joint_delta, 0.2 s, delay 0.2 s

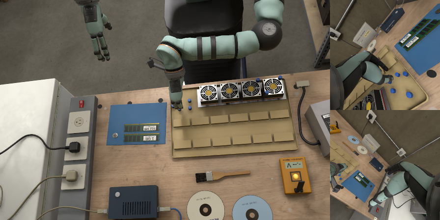R joints 121 86 -70 114 -118 108 -158, 446 -235 1245, 0 0 -100, 100 0 0, 81, tips 13 -10 103, 18 89 104, 3 90 105. L joints 85 15 -68 89 79 -118 130, 501 -87 939, 0 1 -100, -100 -9 0, 8, tips 12 -25 105, 13 -54 105, 6 -36 62. Torso joints 238. Camera 932 75 1900, -38 -20 -90, -3 98 -20

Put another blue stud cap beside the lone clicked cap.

R500501500500501499500500 L483487489482459532486499t500500500i500500500m500500500
